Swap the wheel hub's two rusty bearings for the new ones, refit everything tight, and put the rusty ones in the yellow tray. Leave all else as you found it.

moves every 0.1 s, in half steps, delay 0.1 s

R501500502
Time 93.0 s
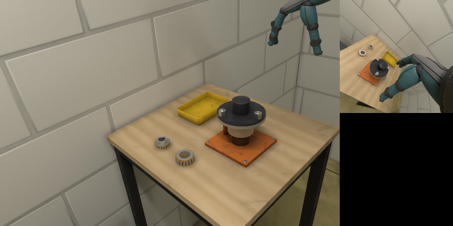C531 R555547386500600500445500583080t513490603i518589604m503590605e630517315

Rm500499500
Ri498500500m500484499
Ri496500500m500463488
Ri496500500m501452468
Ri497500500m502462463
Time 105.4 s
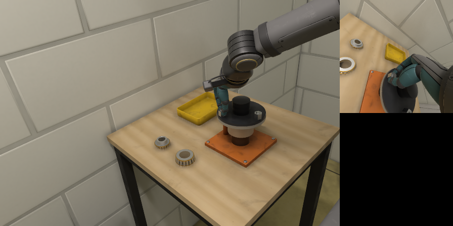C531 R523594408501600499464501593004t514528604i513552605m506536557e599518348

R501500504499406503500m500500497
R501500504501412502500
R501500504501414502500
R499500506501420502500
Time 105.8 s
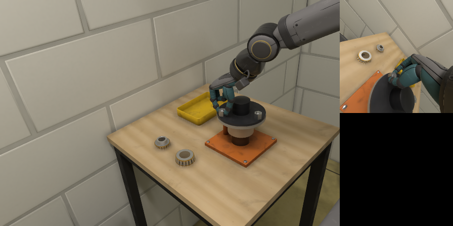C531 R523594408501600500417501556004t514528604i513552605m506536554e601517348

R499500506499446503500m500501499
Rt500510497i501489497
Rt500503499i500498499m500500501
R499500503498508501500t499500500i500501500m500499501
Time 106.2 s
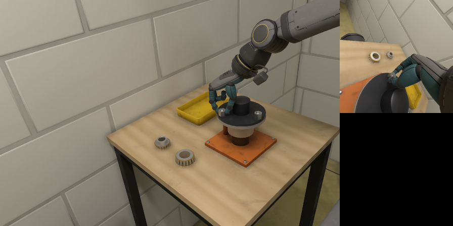C531 R523594408500600501406500535005t514526604i513552605m506537553e600518351

R502502503499534498500t500499500i500502500
R503502501499560498500t499499500i500503500
R502500499500578500500t499498500i500503500
R499498498501584502500t499497500i500504500
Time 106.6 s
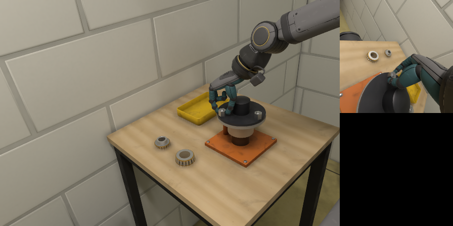C531 R524594409501600500415501553008t514525604i513555605m506536554e601517348

R500498500501588502500t500497500
R499498503501592502500
R499498503501608502500m500500504
R499496503503626501500t500499500m500500505
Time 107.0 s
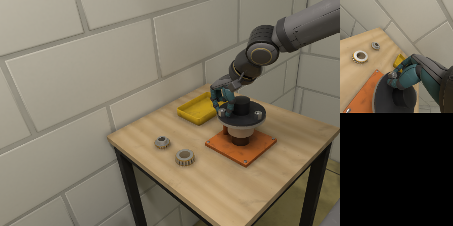C531 R524594408501600499451501587012t513522604i513558606m506536554e599518348

R499496503503640501500t499499500m500500505
R499496503503646501500m499500505
R500500500502646499500m500500502
R499500498502642499500t500502500i500497500m500501503
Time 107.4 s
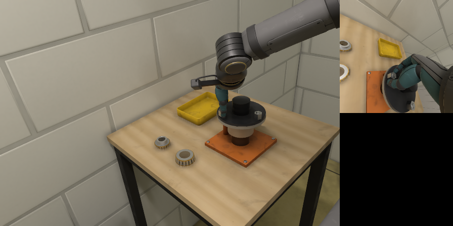C531 R523594408499600499527501596013t513522604i513558606m505536560e586522356

R501500497501606497500t500505500i500494500
R502500499501562497500
Rt500504500i500494500
R504502499500504500500t500504500i500499499
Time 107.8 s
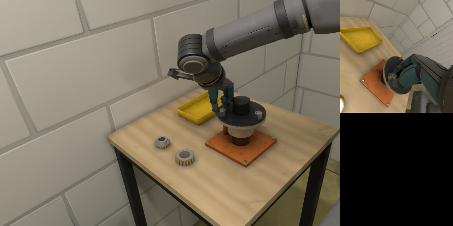C531 R523593408500600500575500566007t513525604i513555606m506536562e576528361

R504502499498464501500t500504500
R504502502498416501500t500502499i501494498
R505502504498378501500t500507498i502487497m500500499
R505502504498358501500t500513495i503481494m500500497
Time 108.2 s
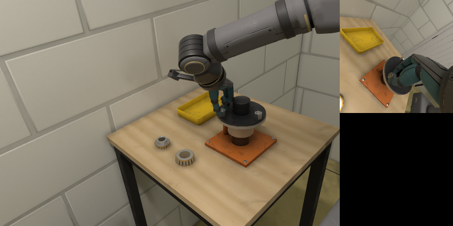C531 R523594408500600500548500588006t513526605i513553605m506537562e583523357

R504500502498354501500t501516494i503482494
R501500502500354500500t501517494m500500497
R501500502501366502500m500500497
R501500502501382502500
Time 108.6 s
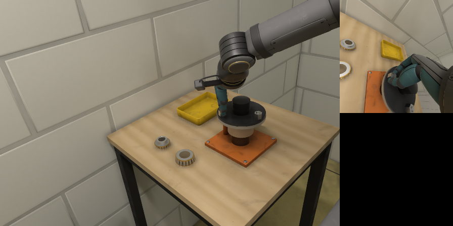C531 R523594408501600499468501595004t513527604i513552605m506537558e598518349

R502500503499398503500m500500497
R501500504501408502500
R501500504501414502500
R501500504501414502500t501515495m500500498
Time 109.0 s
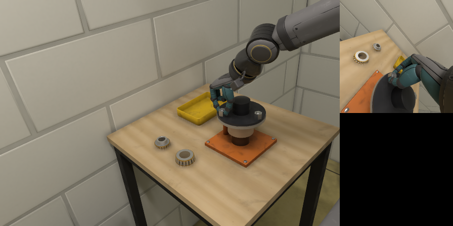C531 R523594408501600500423501564004t513527604i513552605m506537555e601517348

R499500506499426503500
R498498504499450503500
Rm500501498
R499500503
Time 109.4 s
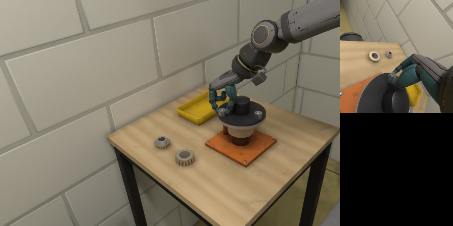C531 R523594408500600501407500536005t514527604i514551605m506537554e600518350

hold
Rt500511497i501489497
Rt501513496i502488496
Rt501515495i502486495
Rt501517494i502484494
Rt501515495i502487495
Rt501516494i503486495
Rt501517494i503485495
